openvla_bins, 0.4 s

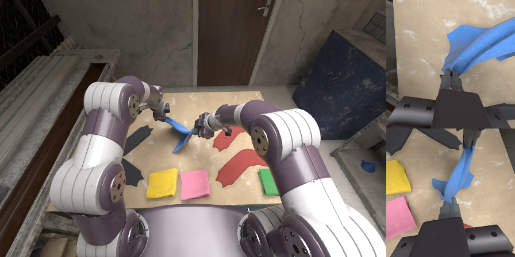R 8 14 749, -47 26 84, 9 -94 33, 3. L -151 -57 827, -1 31 95, 10 94 -31, 4. Base. Head 0 52. Camera 1596, 0 -62 -79

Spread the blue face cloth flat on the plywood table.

139 89 126 148 135 118 1 123 103 111 150 120 93 5 128 128 128 128 128
